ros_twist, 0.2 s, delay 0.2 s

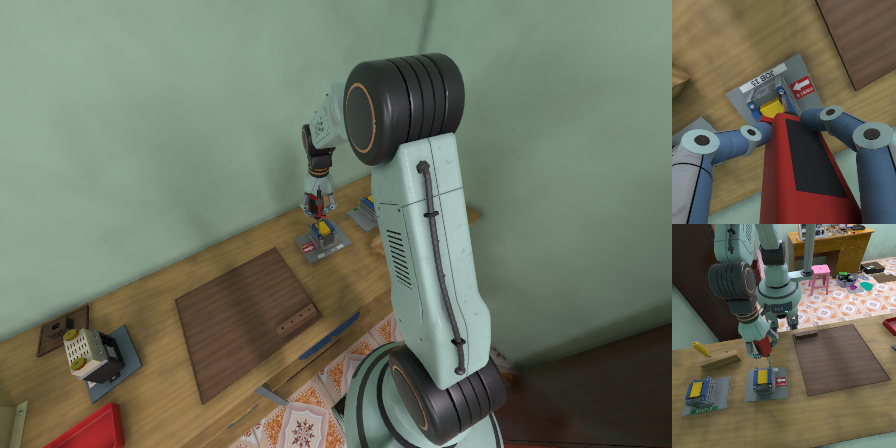R 517 -108 248, 5 3 -100, 88 47 6, 36, tips 0 -19 144, 30 7 145, -21 18 145. Base. Camera 34 164 768, 55 -39 -73, -58 -82 0

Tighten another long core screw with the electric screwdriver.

twist: {linear: {x: -0.003, y: -0.002, z: -0.068}, angular: {x: 0.01, y: -0.01, z: 0.00}}
gripper: {position: 0.020}
thumb: {thumb_x: 0.000, thumb_y: 0.000, thumb_z: 0.000}
index: {index_x: 0.000, index_y: 0.000, index_z: 0.000}
middle: {middle_x: 0.000, middle_y: 0.000, middle_z: 0.000}
cmd_vel: {linear: {x: 0.000, y: 0.000}, angular: {z: 0.00}}
